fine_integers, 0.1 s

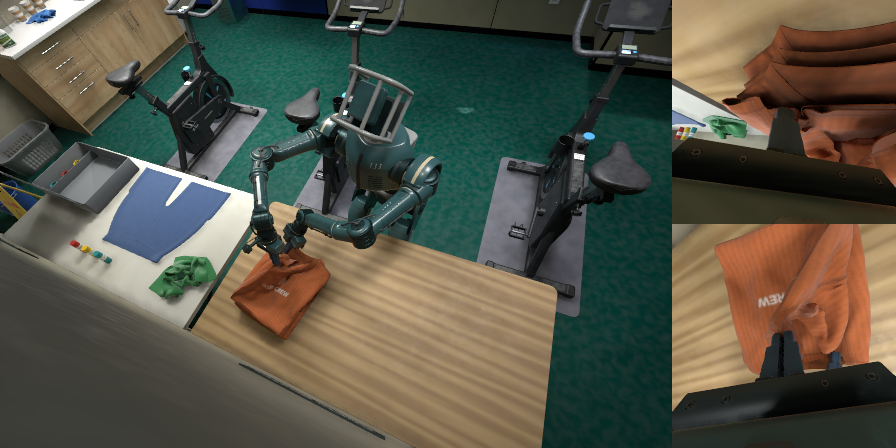R 593 -67 1011, 25 18 -95, 10 -98 -16, 3. L 509 -146 876, 61 -21 -76, 32 95 0, 0. Base. Camera 736 542 2079, -33 -42 -85, -64 76 -13
59262,-6696,101107,-29460,-1173,-3869,338,50883,-14566,87646,3979,24103,-1499,0,0,0,0

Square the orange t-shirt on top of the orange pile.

59260,-6703,101094,-29473,-1175,-3873,77,50913,-14216,87453,3965,24138,-1455,0,-8,12,0
